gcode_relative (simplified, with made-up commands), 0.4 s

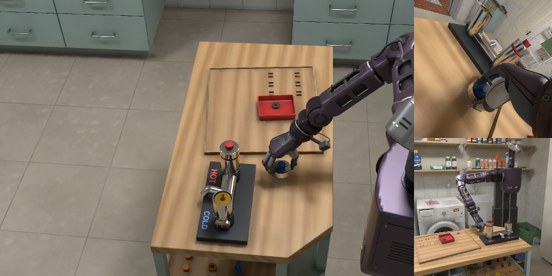R 375 -350 44, 0 0 -100, 86 52 0, 43, tips 13 12 104, 20 68 105, 5 67 105, -9 36 47, -18 35 43. Base. Camera 118 745 1319, 27 -64 -72, -94 -34 -6

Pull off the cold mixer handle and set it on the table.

G91 G1 X-2.0 Y-3.5 Z-9.9 A-0.1 B-0.1 C-0.8 S28.1
M100 (thumb) 1.1 5.0 -2.0
M100 (index) -0.5 -3.8 -0.9
M100 (middle) -0.1 -3.1 -1.0
